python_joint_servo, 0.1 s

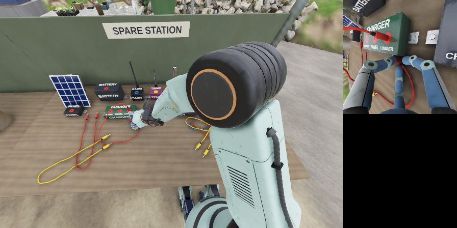R joints -35 26 115 136 19 20, 430 409 17, 38 63 -68, -35 -58 -73, 18, tips 0 -18 147, 15 6 146, -16 6 146. Torso joints 141. Base. Head -3 54. Camera 57 206 582, 58 -3 -81, -5 -100 0
arm.servo_j([-0.606, 0.450, 2.016, 2.373, 0.329, 0.355])
arm.gripper.move(0.018)
arm.move_thumb(0.000, -0.018, 0.147)
arm.move_index(0.015, 0.006, 0.146)
arm.move_middle(-0.016, 0.006, 0.146)
torso.move(0.141)
base.move(0.000, 0.000, 0.000)
head.move(-0.050, 0.949)

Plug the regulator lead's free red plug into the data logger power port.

arm.servo_j([-0.606, 0.456, 2.013, 2.376, 0.329, 0.352])
arm.gripper.move(0.017)
arm.move_index(0.010, 0.006, 0.146)
arm.move_middle(-0.011, 0.007, 0.146)
head.move(-0.052, 0.947)
